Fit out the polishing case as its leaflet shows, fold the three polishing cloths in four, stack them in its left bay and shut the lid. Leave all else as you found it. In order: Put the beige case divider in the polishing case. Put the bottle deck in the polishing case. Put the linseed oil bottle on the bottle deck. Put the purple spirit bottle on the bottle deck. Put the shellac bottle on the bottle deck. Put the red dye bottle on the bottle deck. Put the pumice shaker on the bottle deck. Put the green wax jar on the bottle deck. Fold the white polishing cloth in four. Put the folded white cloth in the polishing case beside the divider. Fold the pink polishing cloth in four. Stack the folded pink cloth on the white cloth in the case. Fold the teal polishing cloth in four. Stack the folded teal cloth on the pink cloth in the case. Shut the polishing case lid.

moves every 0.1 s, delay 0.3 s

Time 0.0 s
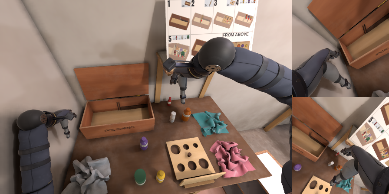C544 R532578342500600500483500599096t515488623i521606624m504606625r487607622l472604602e612556304 L405632336500600500516500401096t515512623i521394624m504394625r487393622l472396602e421629248 E490544

hold
R500498500 L500498500
R500492500e500492500 L500492500e500492500
R500485500e500484500 L500485500e500484499
R500478499e500479500 L500478500e500479500
R500474499e499477501 L500474499e499478502
R500474500e499477501 L500474500e499478502
R500478500e500478500 L500478500e500479501
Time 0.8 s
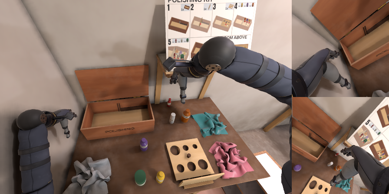C544 R532578342500600500484500599096t515488623i521606624m504606625r487607622l472604602e612556304 L405631336500600500516500401096t515512623i521394624m504394625r487393622l472396602e420629249 E490544

R500480500e500480500 L500480500e500480500
R500480500e500480500 L500480500e500480500
R500480500e500480500 L500479500e500480500
R500480500e500480500 L500479500e500480500
R500481500e500480500 L500481500e500480499
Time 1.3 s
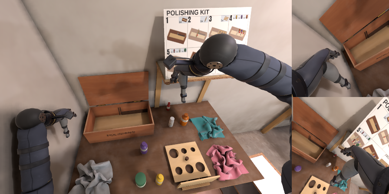C544 R532577342500600500483500599096t515488623i521606624m504606625r487607622l472604602e612556305 L405630336500600500516500401096t515512623i521394624m504394625r487393622l472396602e420629249 E490544

R500480500e500480500 L500481500e500480499
R500482499e500481499 L500483499e501480498
R500488499e501485499 L500488499e502484496
hold
R500500500
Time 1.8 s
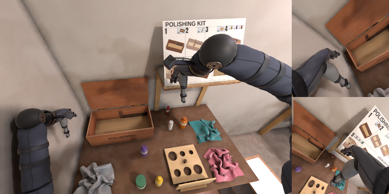C544 R532577342500600500483500599096t515488623i521606624m504606625r487607622l472604602e612556305 L405631336500600500516500401096t515512623i521394624m504394625r487393622l472396602e420629249 E490544

hold
hold
hold
hold
R499500498499500501500
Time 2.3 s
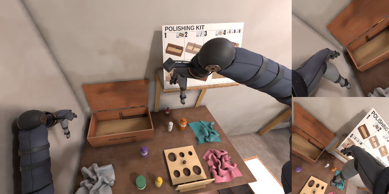C544 R532579342500600500483500599096t515488623i521606624m504606625r487607622l472604602e612557304 L405632336500600500516500401096t515512623i521394624m504394625r487393622l472396602e421629248 E490544

R496502497498500503500
R493505495496501506500
R490508491494502509500
R486509488491503512500
R483510484488503515500
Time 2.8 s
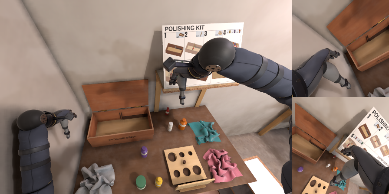C544 R530579340495600497484503599096t515488623i521606624m504606625r487607622l472604602e612557304 L405632336500600500516500401096t515512623i521394624m504394625r487393622l472396602e421629248 E490544

R481510481486504517500e505508494
R478509477483506519500e507508493
R476507475479508522500 L500500500
R475504473475510524500
R475500471472512525500
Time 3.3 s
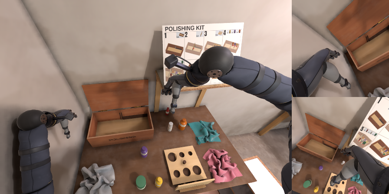C544 R520585330467591476488522597096t515488623i521606624m504606625r487607622l472604602e614562302 L405632336500600500516500401096t515512623i521394624m504394625r487393622l472396602e421629248 E490544

R475495470468514525500
R477489471463516525500
R479484474459518526500
R482479479455520525500
R486475486450521524500
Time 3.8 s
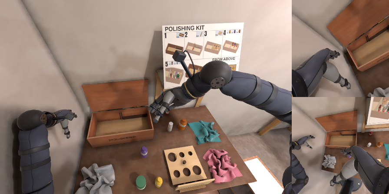C544 R504582314425544451489566574096t515488623i521606624m504606625r487607622l472604602e617570297 L405632336500600500516500401096t515512623i521394624m504394625r487393622l472396602e421629248 E490544

R491473493445522524500
R497474500443522524500
R502478505444521523500
R502482509448517523500e506516480
R499486511456513524500e496530486
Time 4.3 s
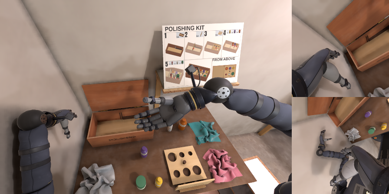C544 R497566309407467483467594500096t515488623i521606624m504606625r487607622l472604602e622576287 L405632336500600500516500401096t515512623i521394624m504394625r487393622l472396602e421629248 E490544

R497490515462510524500e489539489
R500494519464509524500e486542487
R505499523463510524500e484543481
R511507525462512523500e484543474
R517515526462513522500
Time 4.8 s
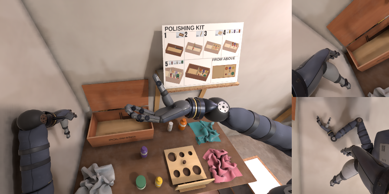C544 R499558319431442544428547449096t515488623i521606624m504606625r487607622l472604602e621590279 L405632336500600500516500401096t515512623i521394624m504394625r487393622l472396602e421629248 E490544

R522524526461514521500
R526534526461514520500
R529542523461515519500
R532550518461516518500
R533556510461516517500e483520449
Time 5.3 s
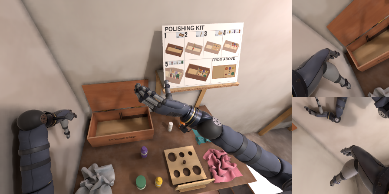C544 R510569335467472590411478460096t515488623i521606624m504606625r487607622l472604602e613610262 L405632336500600500516500401096t515512623i521394624m504394625r487393622l472396602e421629248 E490544

R535560503462517516500
R535562495463517515500
R534563487465517514500
R533562480466517513500e482501448
R532559473468517511500e481497450
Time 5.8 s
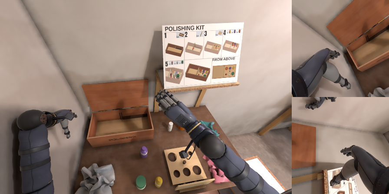C544 R529602339494536593421441518096t515488623i521606624m504606625r487607622l472604602e605618235 L405632336500600500516500401096t515512623i521394624m504394625r487393622l472396602e421629249 E490544

R530556467469516510500e483493453
R528551463471516509500
R526546461473515508500
R524540459476514507500e487485465
R521535459478513506500e485485467
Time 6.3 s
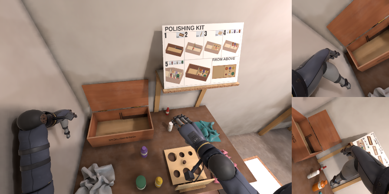C544 R546635323504582557447453571096t515488623i521606624m504606625r487607622l472604602e597615209 L405632336500600500516500401096t515512623i521394624m504394625r487393622l472396602e421629249 E490544

R518529460480512505500e486485472
R515524463482511504500e489486477
R513519467484510503500e490488480
R511515471486508503500e492489484
R509511475489507502500
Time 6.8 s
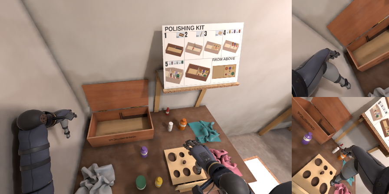C544 R557653300503598520471482594096t515488623i521606624m504606625r487607622l472604602e590607193 L405632336500600500516500401096t515512623i521394624m504394625r487393622l472396602e421629249 E490544

R507508480492505501500
R504506486494504501500
R502503492
R501501497
hold
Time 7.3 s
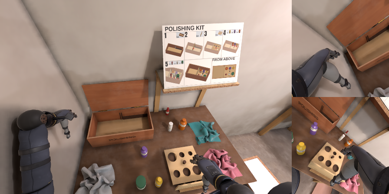C544 R561659287500600501483499599096t515488623i521606624m504606625r487607622l472604602e587602186 L405632336500600500516500401096t515512623i521394624m504394625r487393622l472396602e421629249 E490544

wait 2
Ri501500500r500493501l500499501
Ri502500500m501500500r500467498l502482507
Rm502500500r502439474l505451500
Ri502500500r502446453l507438474
Rr504471453l505458454
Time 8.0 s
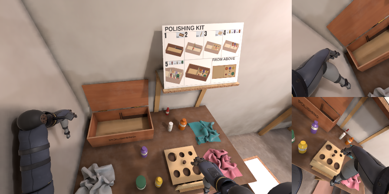C544 R561660286500600500483500599096t515488623i522606624m504606625r487601622l472603603e587601185 L405632336500600500516500401096t515512623i521394624m504394625r487393622l472396602e421629248 E490544

Rr502494474l503485462
Rr500499491l500501482
Rr500500495l501501493
R500502500t500507501i500489501m500492500r500501496
R501506499t500512501i500485501m500488500r500501497
